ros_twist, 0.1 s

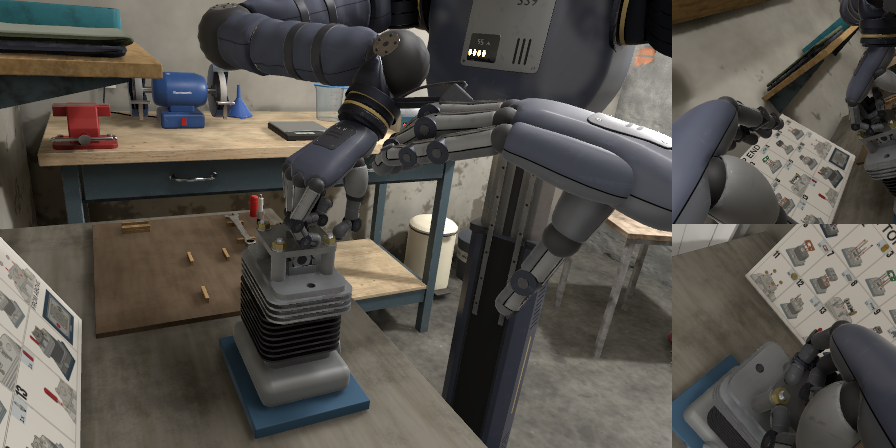R 491 -4 1054, 0 0 -100, 99 -13 0, 11, tips 17 29 106, 18 66 107, 6 43 74, -10 40 66, -21 40 59. L 594 197 1165, 3 -65 -76, -4 76 -65, 96, tips 15 12 123, 21 -106 124, 4 -107 125, -13 -107 121, -28 -103 103. Base. Camera 895 335 1286, -72 -58 -36, -65 76 7

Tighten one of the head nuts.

right_twist: {linear: {x: 0.005, y: 0.006, z: -0.001}, angular: {x: -0.02, y: 0.00, z: 1.17}}
right_gripper: {position: 0.009}
right_thumb: {thumb_x: 0.000, thumb_y: 0.019, thumb_z: 0.000}
right_index: {index_x: 0.000, index_y: -0.024, index_z: 0.001}
right_middle: {middle_x: 0.000, middle_y: 0.000, middle_z: 0.000}
right_ring: {ring_x: 0.000, ring_y: 0.000, ring_z: 0.000}
right_little: {little_x: 0.000, little_y: 0.000, little_z: 0.000}
left_twist: {linear: {x: 0.000, y: 0.000, z: 0.000}, angular: {x: 0.00, y: 0.00, z: 0.00}}
left_gripper: {position: 0.096}
left_thumb: {thumb_x: 0.000, thumb_y: 0.000, thumb_z: 0.000}
left_index: {index_x: 0.000, index_y: 0.000, index_z: 0.000}
left_middle: {middle_x: 0.000, middle_y: 0.000, middle_z: 0.000}
left_ring: {ring_x: 0.000, ring_y: 0.000, ring_z: 0.000}
left_little: {little_x: 0.000, little_y: 0.000, little_z: 0.000}
cmd_vel: {linear: {x: 0.000, y: 0.000}, angular: {z: 0.00}}
